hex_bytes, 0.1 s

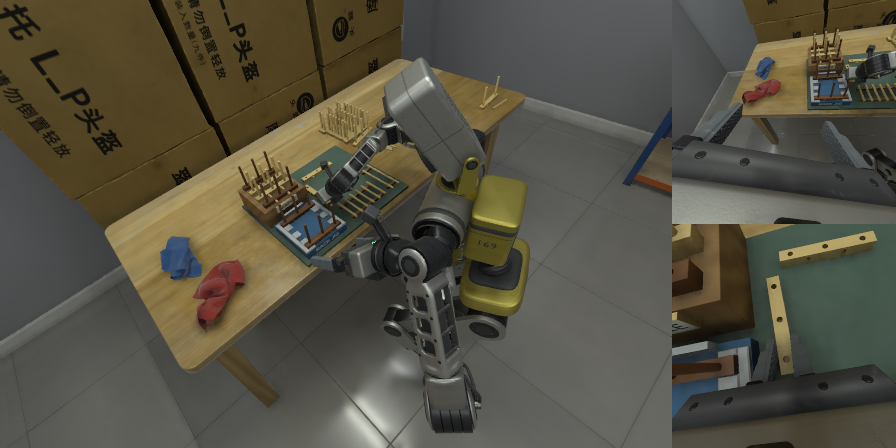R -167 881 936, -43 77 48, 73 -1 68, 19. L -68 565 433, -70 50 52, 71 36 61, 110. Base. Camera 912, -10 74 67, 99 13 0

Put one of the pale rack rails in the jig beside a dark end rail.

893802751800800800FEC800800800800800800000800800800
